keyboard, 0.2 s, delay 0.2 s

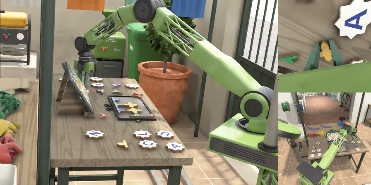R -257 696 2335, 0 100 0, 86 0 -51, 30. Base. Camera 699, 3 29 96, 100 -9 0

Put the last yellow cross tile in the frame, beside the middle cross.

> x21
